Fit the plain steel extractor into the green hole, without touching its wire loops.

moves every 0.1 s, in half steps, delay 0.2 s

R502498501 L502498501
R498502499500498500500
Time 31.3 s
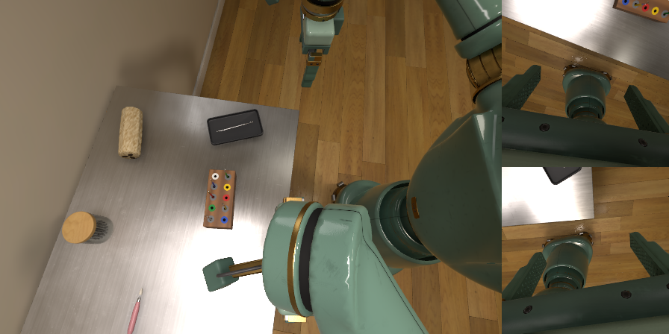C571 R527616350499600500503500600110e578581398 L511604250501600500503500600110e557567197

R492508499502496501500
R488514497504490500500 L501500498
R486518498508484501500
R486518498512478503500
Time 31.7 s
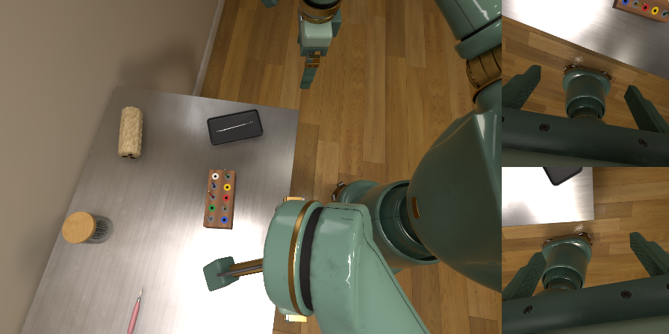C571 R526617350499600501501499600110e577581398 L511604250501600500503500600110e557567197

R487516499514470504500
R487516499514466502500
R487516499516466503500
R487514499516468503500
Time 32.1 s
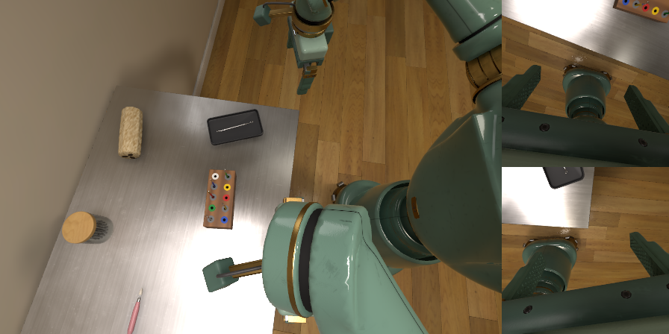C571 R523621350497600509482490598110e574583395 L511604250501600500503500600110e557567197

R488512502516466503500
R489512500516466503500
R487514499516466503500
R487514499514466502500
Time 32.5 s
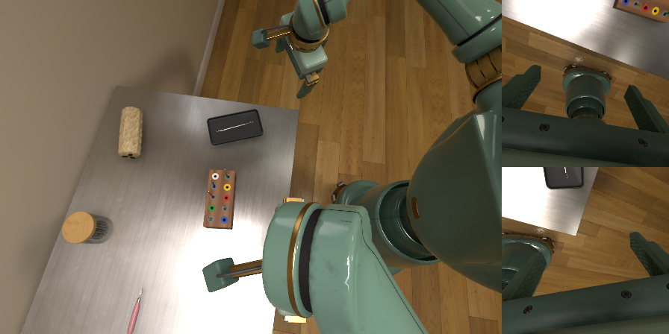C571 R520624350492598520459478588110e570585393 L511604250501600500503500600110e557567197

R487514501514466502500e492510494
R487514501516466503500
R487514499516466504500
R486516498516466504500
